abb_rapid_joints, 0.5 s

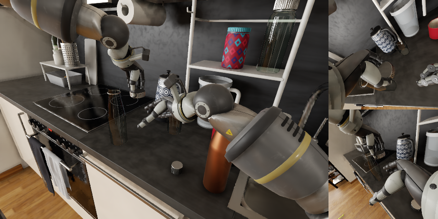R joints 72 21 -63 112 -115 51 -106, 472 169 221, -39 72 -57, 88 47 0, 81, tips 13 -10 103, 18 89 104, 3 90 105, -11 90 102, -24 88 86. L joints -19 133 29 119 81 -57 84, 548 265 249, 0 0 -100, -94 -35 0, 42, tips 13 -13 104, 17 -68 105, 3 -67 105, -10 -58 102, -23 -61 92. Torso joints 265. Camera 163 -94 433, 76 50 -43, 56 -83 3
T_ROB_R: MoveAbsJ [72.1,20.9,-63.3,111.7,-114.5,50.8,-106.1], vmax, fine, tool0;
T_ROB_R: g_MoveTo 80.6;
T_ROB_R: Set_thumb [12.5,-10.4,103.3];
T_ROB_R: Set_index [17.7,89.0,104.3];
T_ROB_R: Set_middle [3.3,89.6,105.3];
T_ROB_R: Set_ring [-10.5,89.9,102.2];
T_ROB_R: Set_little [-23.7,87.8,85.8];
T_ROB_L: MoveAbsJ [-19.4,133.5,28.8,119.2,81.3,-57.0,84.3], vmax, fine, tool0;
T_ROB_L: g_MoveTo 41.6;
T_ROB_L: Set_thumb [13.0,-13.4,104.4];
T_ROB_L: Set_index [17.1,-68.3,105.3];
T_ROB_L: Set_middle [2.8,-67.0,105.4];
T_ROB_L: Set_ring [-10.3,-58.4,102.1];
T_ROB_L: Set_little [-22.6,-60.5,92.1];
Set_torso [265.5];

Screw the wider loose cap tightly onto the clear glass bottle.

T_ROB_R: MoveAbsJ [57.2,11.5,-65.3,100.5,-123.5,31.7,-105.9], vmax, fine, tool0;
T_ROB_L: MoveAbsJ [-17.5,133.4,29.8,113.0,86.2,-71.1,93.3], vmax, fine, tool0;
T_ROB_L: g_MoveTo 26.1;
T_ROB_L: Set_thumb [15.0,-45.0,94.9];
T_ROB_L: Set_index [16.5,-48.0,101.3];
T_ROB_L: Set_middle [3.7,-54.4,102.4];
T_ROB_L: Set_ring [-10.6,-57.1,101.2];
T_ROB_L: Set_little [-22.6,-60.4,92.1];
